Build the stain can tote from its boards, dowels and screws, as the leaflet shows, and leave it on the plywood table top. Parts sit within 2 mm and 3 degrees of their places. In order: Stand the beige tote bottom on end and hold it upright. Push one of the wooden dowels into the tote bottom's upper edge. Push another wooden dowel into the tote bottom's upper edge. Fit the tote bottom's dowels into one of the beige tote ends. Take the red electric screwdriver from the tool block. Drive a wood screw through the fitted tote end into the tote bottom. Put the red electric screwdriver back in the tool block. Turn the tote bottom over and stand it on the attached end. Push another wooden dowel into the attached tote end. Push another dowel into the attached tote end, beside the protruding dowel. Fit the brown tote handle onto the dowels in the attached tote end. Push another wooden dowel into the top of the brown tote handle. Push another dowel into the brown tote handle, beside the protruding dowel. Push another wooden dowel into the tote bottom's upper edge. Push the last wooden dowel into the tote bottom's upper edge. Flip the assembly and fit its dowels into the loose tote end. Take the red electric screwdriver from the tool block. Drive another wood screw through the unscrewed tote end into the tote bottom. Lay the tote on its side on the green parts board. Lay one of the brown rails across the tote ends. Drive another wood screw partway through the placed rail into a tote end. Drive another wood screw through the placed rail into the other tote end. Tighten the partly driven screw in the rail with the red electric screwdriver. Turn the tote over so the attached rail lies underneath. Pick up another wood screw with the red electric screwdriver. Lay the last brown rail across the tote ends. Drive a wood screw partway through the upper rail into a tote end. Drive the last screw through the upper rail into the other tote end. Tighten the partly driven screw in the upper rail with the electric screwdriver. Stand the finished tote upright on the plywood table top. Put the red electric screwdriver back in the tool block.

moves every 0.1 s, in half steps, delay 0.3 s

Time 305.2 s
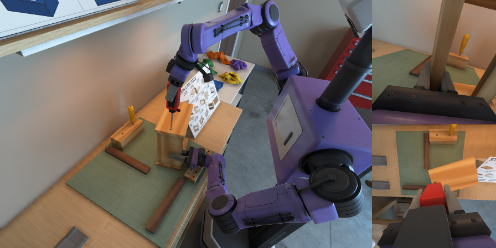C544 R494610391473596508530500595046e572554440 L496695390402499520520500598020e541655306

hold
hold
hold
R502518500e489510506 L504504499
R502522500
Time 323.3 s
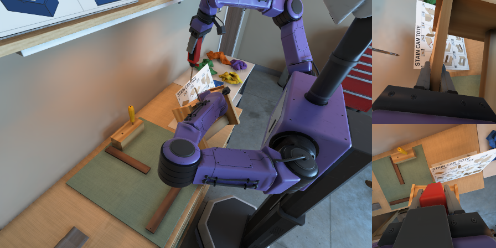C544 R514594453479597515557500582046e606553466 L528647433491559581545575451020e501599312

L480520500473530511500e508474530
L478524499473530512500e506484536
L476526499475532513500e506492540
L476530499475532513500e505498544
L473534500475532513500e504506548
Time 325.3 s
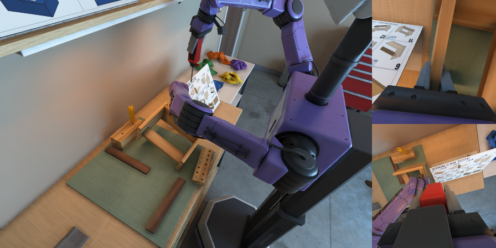C544 R514594453479597515557500582046e606553466 L504690436505600505444507418020e512603355

L498534500
L500516500
hold
hold
hold
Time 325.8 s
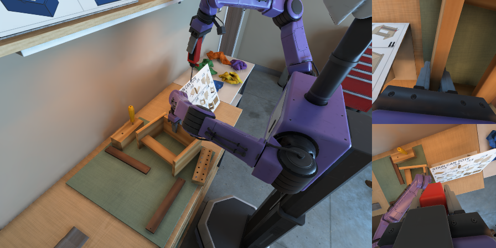C544 R514594453479597515557500582046e606553466 L502703436500600500436500423021e517612362

hold
hold
R500496498
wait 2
R502496498 L502502500500500502520
L502490500
L500462500
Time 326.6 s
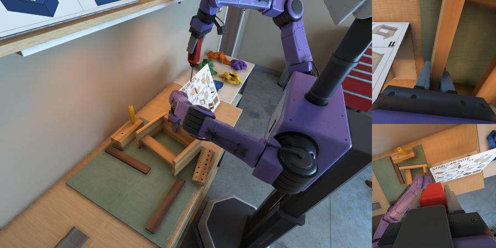C544 R514594453479597515557500582046e606553466 L502703436500600501437501423020e517612361

L500432500
L500414498
L500414498
L500440498
hold
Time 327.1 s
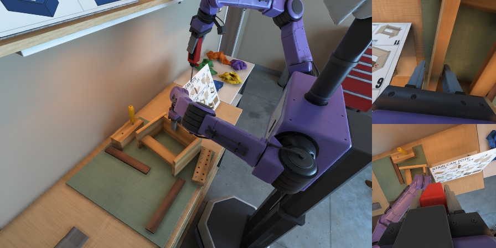C544 R514594453479597515557500582046e606553466 L502696436499600500436500423040e516609361

hold
hold
hold
hold
hold
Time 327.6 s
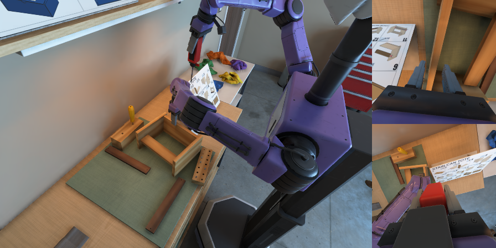C544 R514594453479597515557500582046e606553466 L502687436499600501437500423040e515602358

L502500500
L502500502
hold
hold
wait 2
L498498498500498500500
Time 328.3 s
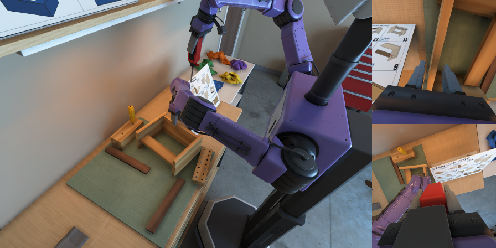C544 R514594453479597515557500582046e606553466 L502687437499600500437500423040e515602359

L493498494500494500500
L488494489500488502500
L480492481497480503500
L473488476497472505500
L464486468496464507500e492478482
L459482462498458508500e490470479
L453480453498450510500
